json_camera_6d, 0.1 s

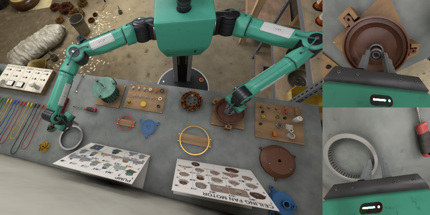R -586 123 1074, 12 37 92, 53 -81 26, 24. L 431 14 992, 11 38 92, -53 -76 37, 34. Base. Camera 1810, -12 -38 -92
{"right": {"position": [-0.586, 0.123, 1.074], "rotation": [-0.842, -0.456, 0.288, 0.527, -0.809, 0.259], "gripper": 0.024}, "left": {"position": [0.431, 0.014, 0.992], "rotation": [-0.838, 0.534, -0.117, -0.535, -0.757, 0.375], "gripper": 0.034}, "base": [0.000, 0.000, 0.000]}

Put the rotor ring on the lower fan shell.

{"right": {"position": [-0.586, 0.122, 1.073], "rotation": [-0.842, -0.457, 0.287, 0.527, -0.809, 0.260], "gripper": 0.024}, "left": {"position": [0.431, 0.016, 0.996], "rotation": [-0.838, 0.532, -0.121, -0.535, -0.759, 0.372], "gripper": 0.001}, "base": [0.000, 0.000, 0.000]}
